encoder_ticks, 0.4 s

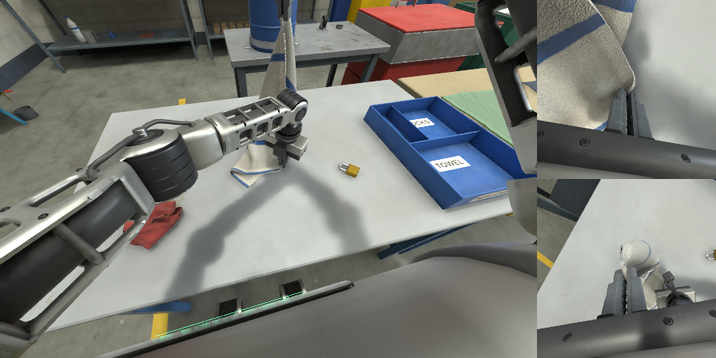R joints 118 11 -110 41 -77 92 -111, 625 -184 349, 27 -17 -95, -68 -73 -7, 4. L joints 72 -22 -88 40 69 -80 17, 471 -157 16, 9 -2 -100, -72 -69 -5, 4. Torso joints 409. Base. Head -14 54. Camera 111 -18 453, 57 -14 -81, -24 -97 0
3395,2178,792,2514,1172,3098,789,4,2872,1794,1051,2500,2829,1134,2243,4,409,0,0,2048,1888,2662

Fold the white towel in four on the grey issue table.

3416,2273,812,2646,1203,3091,897,0,2896,1938,1086,2733,2849,1100,2255,5,409,0,0,2048,1888,2662
